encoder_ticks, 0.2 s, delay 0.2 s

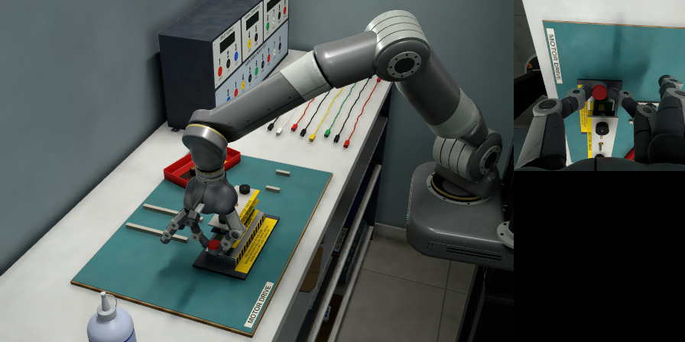R joints -50 36 -32 94 4 66 -1, 579 265 132, 1 0 -100, 99 -11 1, 24, tips 0 -24 175, 30 107 171, 0 23 178, -30 101 174. Torso joints 860. Base. Camera 207 1214 992, 23 -80 -55, -96 -27 -1
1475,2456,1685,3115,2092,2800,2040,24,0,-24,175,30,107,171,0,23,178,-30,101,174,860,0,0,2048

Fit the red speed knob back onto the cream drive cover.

1457,2386,1605,3125,2044,2892,2111,9,0,-16,173,30,99,175,0,10,173,-30,96,176,860,0,0,2048
